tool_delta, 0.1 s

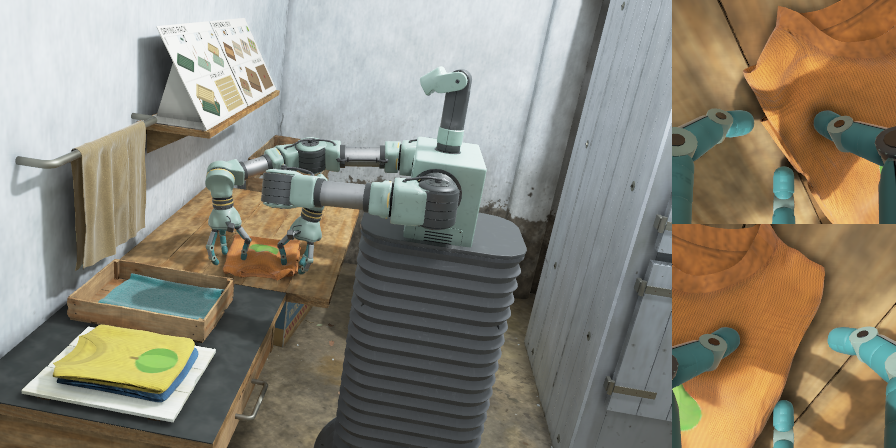R -232 766 1696, 15 99 -3, -98 15 15, 76, tips 0 -46 147, 40 23 147, -40 23 147. L -30 769 1692, -18 98 -1, -98 -18 -2, 53, tips 0 34 147, 30 -17 147, -30 -18 147. Base. Camera 1593, 4 35 94, 99 -11 0

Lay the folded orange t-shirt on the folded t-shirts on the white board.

R500500503500500500501t500500500i501500500m500500500 L501499503500500500499t500499500i500500500m501501500 B500500500
